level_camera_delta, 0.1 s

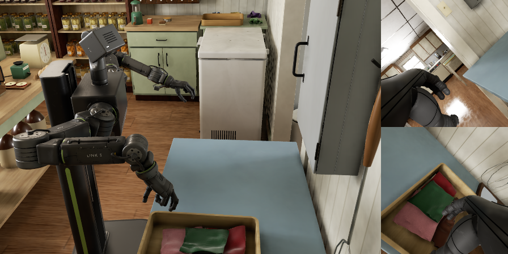R -118 723 874, -26 97 3, 96 26 -12, 69, tips 12 -1 105, 20 80 106, 5 80 106, -9 33 56, -18 33 50. L -32 748 1706, 48 87 -14, -83 50 24, 34, tips 12 -16 104, 20 -62 106, 5 -63 105, -8 -34 55, -18 -33 50. Base. Camera 1675, -1 47 88, 100 3 0

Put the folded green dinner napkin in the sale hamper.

R472492502500500501506t500496500i500503500m500503500r500500499l500500500 L500500500500500500501t500500500i500499500m500500500r500500500l501501500 B500500500
